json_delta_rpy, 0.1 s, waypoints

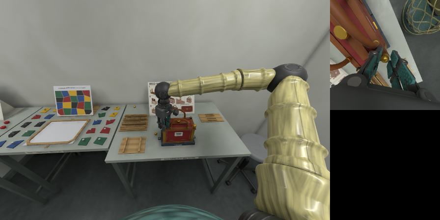R 597 -141 178, 0 0 -100, -52 86 0, 24. Base. Camera 135 -24 648, 78 -21 -59, -26 -97 0

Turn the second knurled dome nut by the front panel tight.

{"arm": {"position": {"x": 0.4, "y": 0.4, "z": 0.5}, "rotation": {"roll": 0.0, "pitch": 0.0, "yaw": -5.7}}, "base": {"forward": 0.1, "left": 0.1, "turn_left": 0.0}}
